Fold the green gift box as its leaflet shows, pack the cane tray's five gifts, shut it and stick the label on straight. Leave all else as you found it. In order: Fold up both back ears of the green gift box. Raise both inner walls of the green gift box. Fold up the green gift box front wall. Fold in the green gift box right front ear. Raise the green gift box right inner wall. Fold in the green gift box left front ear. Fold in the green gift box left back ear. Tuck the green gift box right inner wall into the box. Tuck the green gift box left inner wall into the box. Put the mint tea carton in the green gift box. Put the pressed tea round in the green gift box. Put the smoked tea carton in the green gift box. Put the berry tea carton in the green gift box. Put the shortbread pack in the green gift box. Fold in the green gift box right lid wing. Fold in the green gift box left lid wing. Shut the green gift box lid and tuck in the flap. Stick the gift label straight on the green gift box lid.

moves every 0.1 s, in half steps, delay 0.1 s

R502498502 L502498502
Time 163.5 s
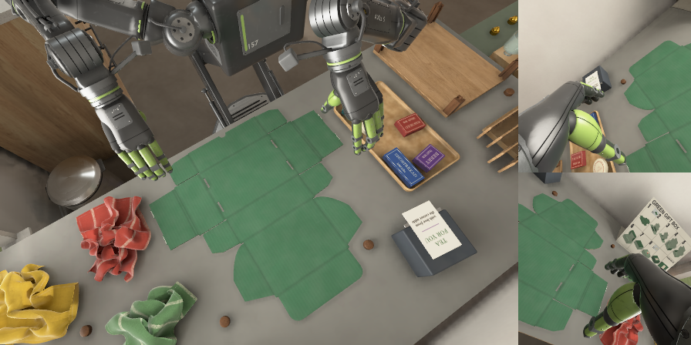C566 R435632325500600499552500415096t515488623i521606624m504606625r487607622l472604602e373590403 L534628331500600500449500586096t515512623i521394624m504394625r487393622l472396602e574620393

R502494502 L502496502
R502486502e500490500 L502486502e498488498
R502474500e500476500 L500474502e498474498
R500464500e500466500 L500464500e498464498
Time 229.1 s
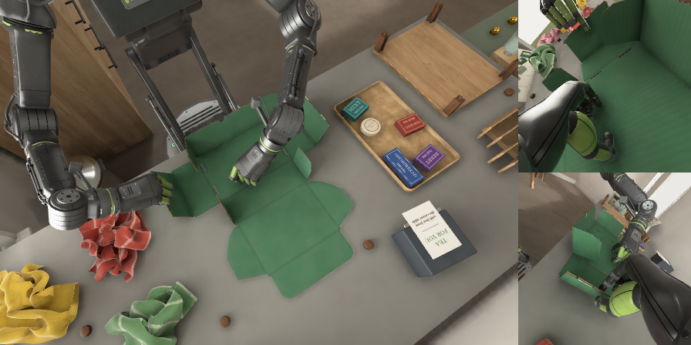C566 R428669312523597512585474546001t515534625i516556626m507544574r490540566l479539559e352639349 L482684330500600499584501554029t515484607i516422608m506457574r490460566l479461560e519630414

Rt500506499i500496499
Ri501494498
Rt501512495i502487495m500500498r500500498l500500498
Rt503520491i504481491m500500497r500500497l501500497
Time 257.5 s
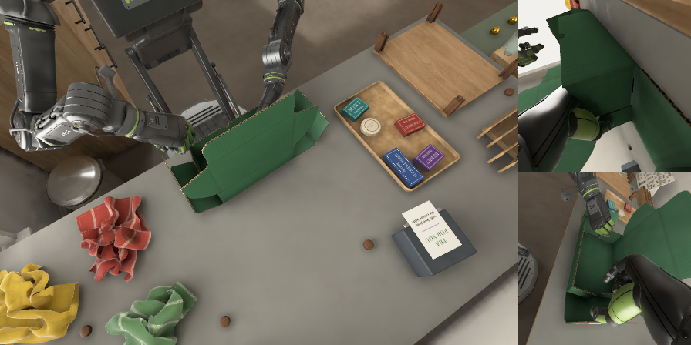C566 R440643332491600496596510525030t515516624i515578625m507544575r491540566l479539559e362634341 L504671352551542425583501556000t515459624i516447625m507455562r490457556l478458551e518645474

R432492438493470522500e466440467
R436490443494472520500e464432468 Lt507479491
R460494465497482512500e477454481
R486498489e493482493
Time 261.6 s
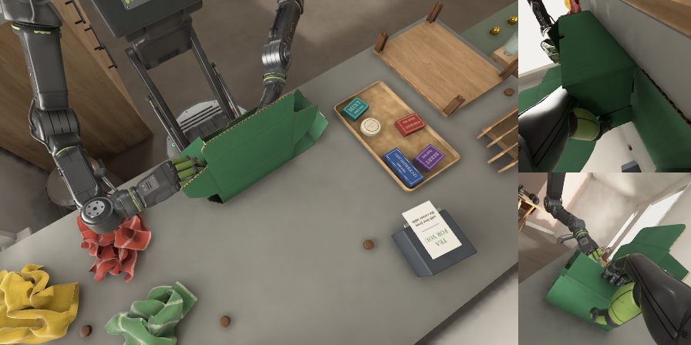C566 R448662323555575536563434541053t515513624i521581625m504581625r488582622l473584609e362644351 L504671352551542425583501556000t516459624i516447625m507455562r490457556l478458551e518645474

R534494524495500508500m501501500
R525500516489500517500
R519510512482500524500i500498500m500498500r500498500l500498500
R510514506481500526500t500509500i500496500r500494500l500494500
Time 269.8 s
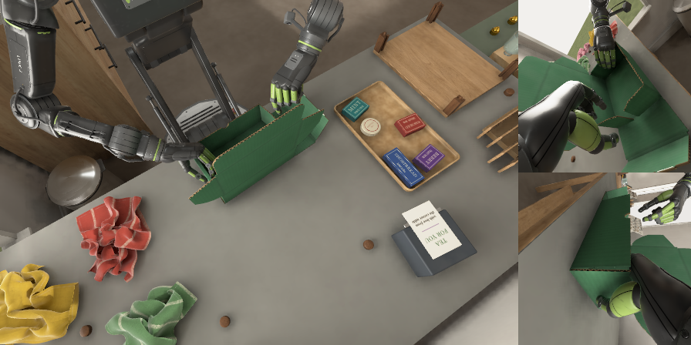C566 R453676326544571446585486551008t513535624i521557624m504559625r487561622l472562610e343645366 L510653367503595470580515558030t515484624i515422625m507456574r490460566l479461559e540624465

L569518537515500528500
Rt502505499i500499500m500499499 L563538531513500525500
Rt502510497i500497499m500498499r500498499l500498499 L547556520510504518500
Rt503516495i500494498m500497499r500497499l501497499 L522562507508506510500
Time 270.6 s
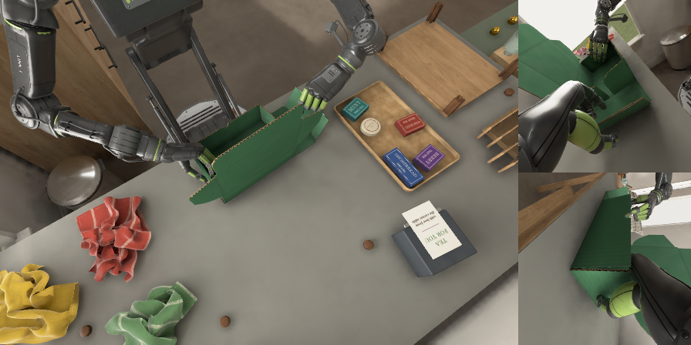C566 R453676326544571446585486551006t514536623i521555624m504558624r487560622l472562609e343645366 L525669374478596485578527557030t515484624i515422625m507456574r490460566l478461560e538627464

Rt502509498i500499500m500499500l500498499 Lt500496500i500504500
Rt502508498r501498499 Lt500494500i500505500
Rt502507498i499500500 Li500505500
Rt502505499i500501500m500499500l500499500 Lt500495500i500505500
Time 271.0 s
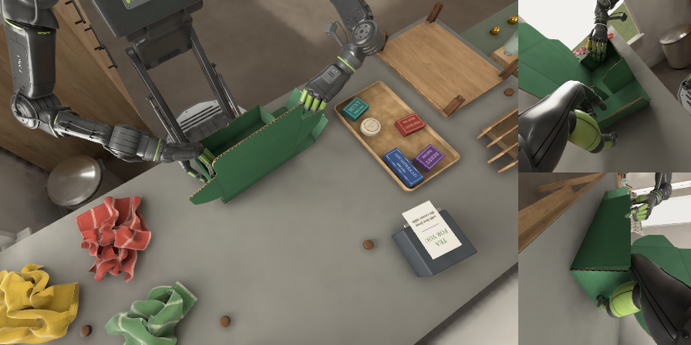C566 R453676326544571446585486551006t514536624i521556624m504558625r487560622l472562609e343645366 L525669374479597485578526557024t515480624i515426625m507456574r490460566l478461560e538627464

Rt502503499m501500500r500499500 Lt500496500i500505500
Ri500501501 Lt500496500i500505500
Rt502502500i500501501 Lt500496500i500505500
Rt502503499m499500500 Lt500496500i500505500
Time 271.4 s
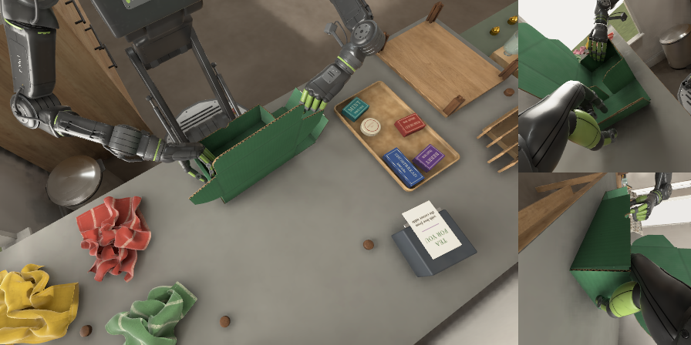C566 R453676326544571445585486551008t514535624i521557624m505559625r488561622l472562609e343645366 L525669374479597485578526557017t515476624i515431625m507456574r490460566l478461560e538627464

Lt500496500i500505500
Rt501502500 Lt500495500i500505500
Ri500501500m500501500 Lt499495500i500505500
Lt499495500i500506500
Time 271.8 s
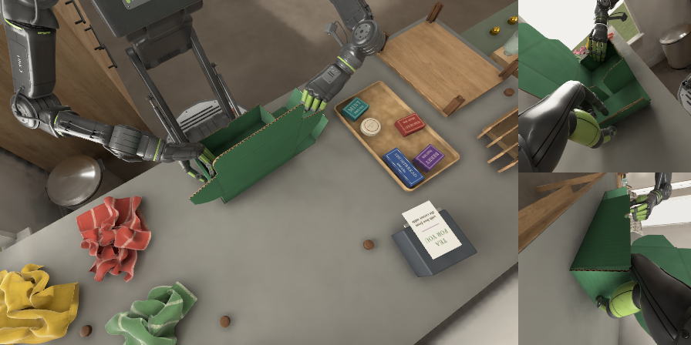C566 R454676326544571446585486551009t514535624i521558625m504559625r488560622l472562609e343645366 L525669374479597485578526557009t515471625i515437626m507456574r490460566l478461560e538627464

Lt500495500i501506500
Rt501501499 Lt500495500i501506500
Lt500495500i501506500
Ri500501500 Lt500495500i500506500
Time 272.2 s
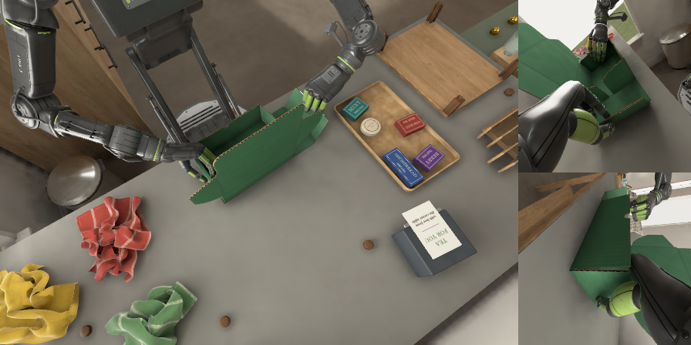C566 R454676326544571446585486551010t514534624i521559625m504560625r487560622l472562609e343645366 L525669374479597485578526557000t515465625i516444626m507456574r490460566l478461560e538627464

Rt501503500i500499500 L497496498t500495500
Rt502508498i500497499m500498499r500498499 L480472487508500491500t501494498i501508498
Rt502512497i500495498m500497499 L459442472517500477500t502485494i503514494m500500497r500500498l501499498
Rt502509497m500498499 L453438466519500474500t503478490i504521490r500500497
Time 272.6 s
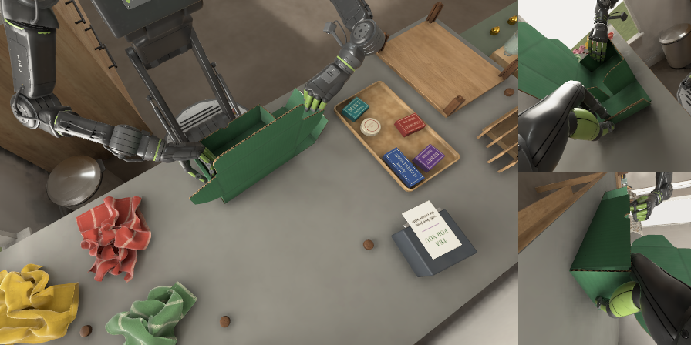C566 R454676326544571446585486551009t514534624i521558625m504559625r487560622l472562609e343645366 L524667373481597487579523557000t515463625i516448626m507456574r490460566l478461560e538626463

Rt502507498i500499500m500499500 L460454473516500479500m500500497l501500497
Rt501506498 L467466477512500484500t502479491i503521490m500500497r500500497l500500498
Rt501505499 L469470478512500484500m500500497r500500497l500500498
Rt501504499r500499500 L452468467516500479500t502480492m500500497l500500498
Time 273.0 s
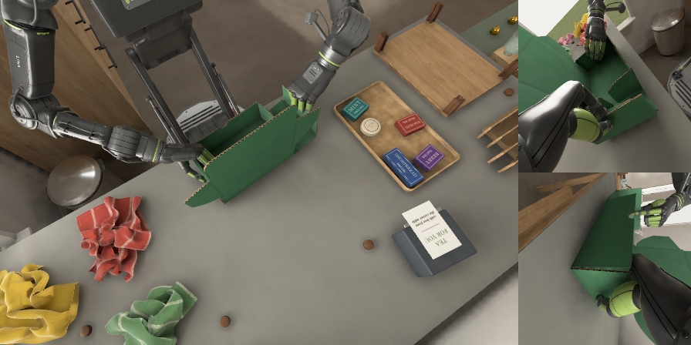C566 R453676326545571446585486551007t514536624i521557624m504559625r487560621l472562609e343645366 L516657368498600499581502559000t515460624i517449625m507456570r490460563l479461557e541622453

Rt501503499i500501500 L430468453519500474500m500500497r500500497l501499498
Rt501503499m500501500 L414478441520500472500
Rt501502500i500502501 L409492438522500473500m500500497r500499497l500499498
Rt501504499i500501500 L435500457515500481500
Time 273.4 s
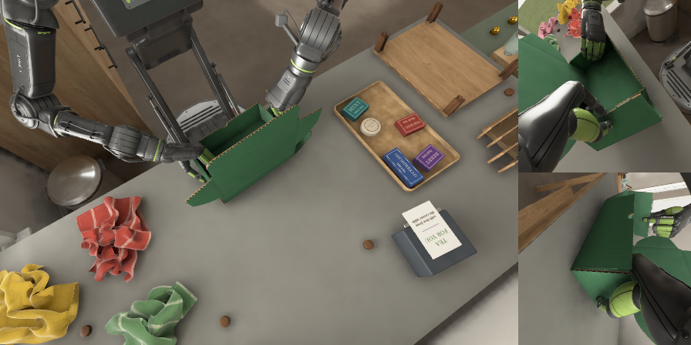C566 R454676326544571445585486551009t514533624i521557624m504558624r487559622l472561609e343645366 L504652360517598512579479558000t515461624i517449625m507456567r490460559l479460554e538620434

Rt502507498i500499499 L470500481m500500497r500499498l500500498
Rt502506498i500499499
Rt502506498m500499500 Lm500499498r500499499l500499498
Rt502510498i500498500m500498500r500499500 Lt502482493i503518492l500499499
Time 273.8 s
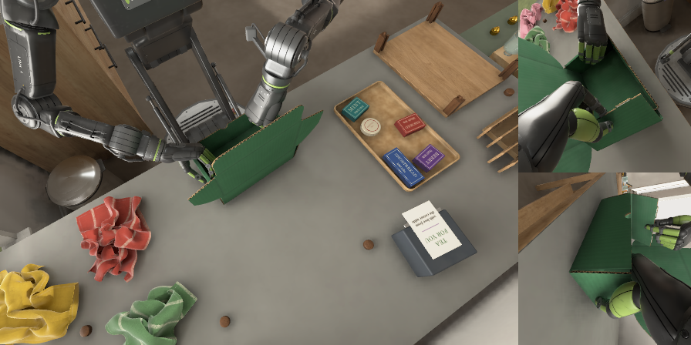C566 R453676326544571445585487550010t514533624i521557624m504559624r487559622l472561609e343646366 L496651354526595519576468556000t515461624i517449625m507456563r490459557l479459552e533619422

Rt502515496i500496499m500497499r500498499l500499500 Lt501492498i501508498m500500501
Lt500501500i500499500m500501501r500501501l500501501
Rt502511497i500499500m500499500 Lt500503500i499498500
Rt502508498i500502501m500501500r500499500 Lt500504499i499496499
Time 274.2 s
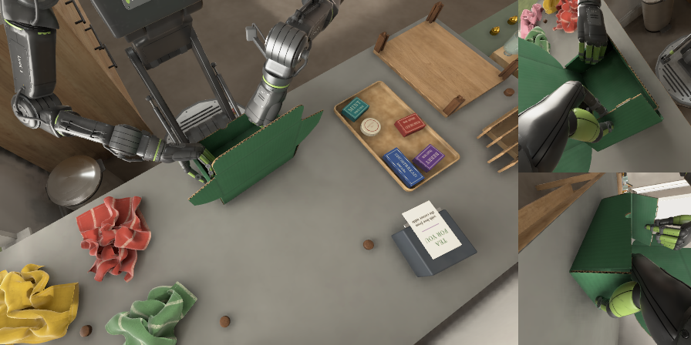C566 R453676326543571445586487550006t514534624i521554624m504557624r487559621l472561609e343646366 L496651354526595519576468556000t515463625i517447626m507456564r490458557l478459551e533619422

Rt502505499 Lt500513499i498484499m500501504r500500502l501501502
Rt502504499i500502500m500501500 Lt500519499i498479499m500503504r500502503l501502503
Rt501503499i500502500 Lt500519499i499484500m500500507r500501505l501501505
Rm500501501 Lt501513499i500494500m500500504
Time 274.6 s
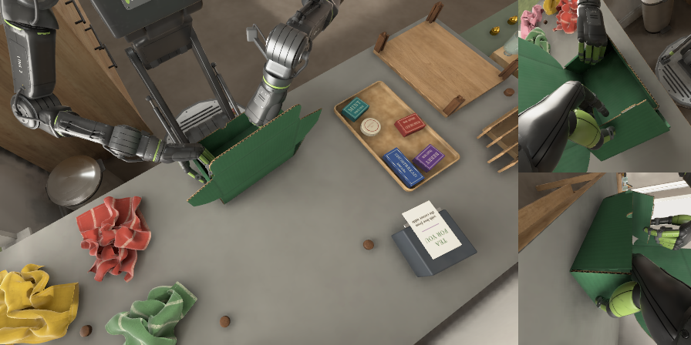C566 R453676326544571445585486551008t514534624i521557624m504558624r487559622l472561609e343646366 L496651354525595518577469556021t515480624i515430625m507458567r490460560l479461554e533619422

Rt501503500i500502501 Lm499499505r500500503l500501503
Rt502505499i500500501 Lt500501500m499499504r500500502l500500502
Ri500499500m500499500 Lt500494501r500500502l500500502
Rt502504499i500499500 Lt500492501
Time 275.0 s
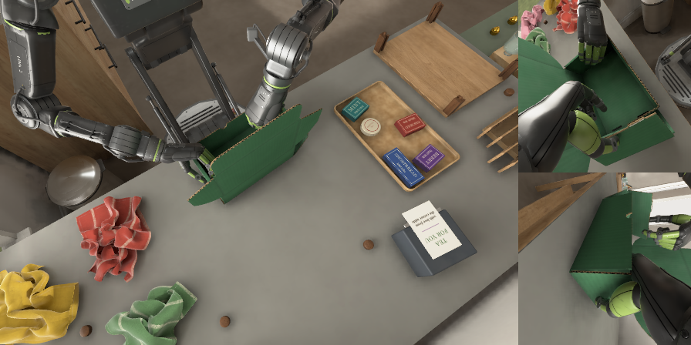C566 R453676326544571445585486551011t514533625i521559625m504559625r487559622l472561609e343646366 L496652354525595518577469556032t515489623i515427625m506457573r490461564l479462558e533619422

Rm500500499 Lt500492501r500499501
Rt501503499i500501500m500501500 Lt500494501r500499501
Rt501502499i500501500 Lt500495500
hold
